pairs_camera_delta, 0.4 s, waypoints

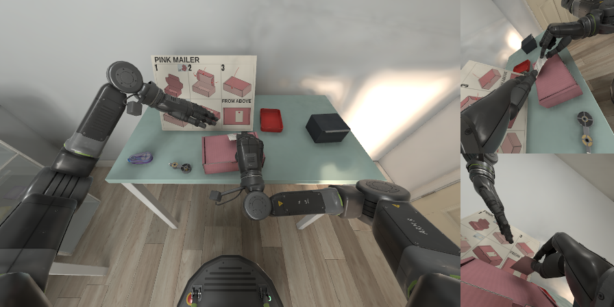R 29 -49 511, -12 -47 87, 2 -88 -47, 0, tips 15 41 124, 16 53 126, 6 44 68, -10 41 61, -21 40 55. L -147 -77 534, 3 63 78, -96 24 -15, 28, tips 56 -104 74, 26 -141 101, 4 -153 102, -18 -145 98, -40 -123 85. Base. Head 0 42. Camera 1269, 0 -63 -77

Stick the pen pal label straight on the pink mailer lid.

R: position x=+0 y=+13 z=+13 rotation rx=-0.1 ry=-0.4 rz=+2.6 thumb thumb_x=+1 thumb_y=+4 thumb_z=-1 index index_x=+1 index_y=-3 index_z=-1 middle middle_x=+0 middle_y=+0 middle_z=+2 ring ring_x=+0 ring_y=-1 ring_z=+0 little little_x=+0 little_y=+0 little_z=+0 | L: position x=+1 y=+0 z=+0 rotation rx=+0.0 ry=-0.1 rz=+0.1 grip=+1 thumb thumb_x=+0 thumb_y=+0 thumb_z=+1 index index_x=+0 index_y=-3 index_z=-4 middle middle_x=+0 middle_y=+0 middle_z=+0 ring ring_x=+0 ring_y=+0 ring_z=+0 little little_x=+0 little_y=+0 little_z=+0 | base forward=+0 left=+0 turn_left=+0.0 | head pan=-0.3 tilt=-0.4
